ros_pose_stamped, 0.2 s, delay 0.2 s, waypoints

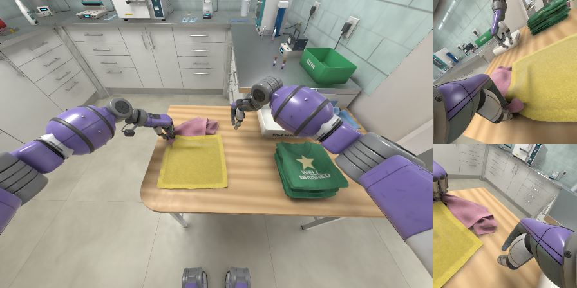R 610 -81 875, -15 9 -98, 94 33 -11, 3, tips 15 34 124, 16 60 125, 6 43 74, -10 40 66. L 588 207 826, 5 -9 -99, -50 86 -10, 0, tips 15 -33 126, 16 -53 126, 6 -44 66, -10 -41 58. Base. Head 0 52. Camera 161 0 1310, 62 0 -78, 0 -100 0
right_pose: {position: {x: 0.6104, y: -0.0814, z: 0.8754}, orientation: {x: -0.578, y: -0.811, z: 0.006, w: 0.088}}
right_gripper: {position: 0.0033}
right_thumb: {thumb_x: 0.0152, thumb_y: 0.0335, thumb_z: 0.1243}
right_index: {index_x: 0.0159, index_y: 0.0602, index_z: 0.1252}
right_middle: {middle_x: 0.0064, middle_y: 0.0434, middle_z: 0.0745}
right_ring: {ring_x: -0.0098, ring_y: 0.0401, ring_z: 0.0660}
left_pose: {position: {x: 0.5880, y: 0.2065, z: 0.8256}, orientation: {x: -0.258, y: 0.965, z: -0.050, w: 0.014}}
left_gripper: {position: 0.0001}
left_thumb: {thumb_x: 0.0151, thumb_y: -0.0335, thumb_z: 0.1256}
left_index: {index_x: 0.0162, index_y: -0.0534, index_z: 0.1261}
left_middle: {middle_x: 0.0063, middle_y: -0.0436, middle_z: 0.0660}
left_ring: {ring_x: -0.0098, ring_y: -0.0411, ring_z: 0.0578}
base: {forward: 0.0000, left: 0.0000, turn_left: 0.000}
head: {pan: -0.002, tilt: 0.902}

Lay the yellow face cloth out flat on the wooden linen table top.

right_pose: {position: {x: 0.6106, y: -0.0807, z: 0.8759}, orientation: {x: -0.579, y: -0.810, z: 0.006, w: 0.091}}
right_gripper: {position: 0.0029}
right_thumb: {thumb_x: 0.0146, thumb_y: 0.0350, thumb_z: 0.1243}
right_index: {index_x: 0.0158, index_y: 0.0605, index_z: 0.1253}
right_middle: {middle_x: 0.0062, middle_y: 0.0440, middle_z: 0.0740}
right_ring: {ring_x: -0.0099, ring_y: 0.0395, ring_z: 0.0663}
left_pose: {position: {x: 0.5872, y: 0.2070, z: 0.8278}, orientation: {x: -0.284, y: 0.958, z: -0.036, w: 0.024}}
left_gripper: {position: 0.0000}
left_thumb: {thumb_x: 0.0159, thumb_y: -0.0503, thumb_z: 0.1206}
left_index: {index_x: 0.0188, index_y: -0.0380, index_z: 0.1208}
left_middle: {middle_x: 0.0063, middle_y: -0.0446, middle_z: 0.0630}
left_ring: {ring_x: -0.0098, ring_y: -0.0421, ring_z: 0.0558}
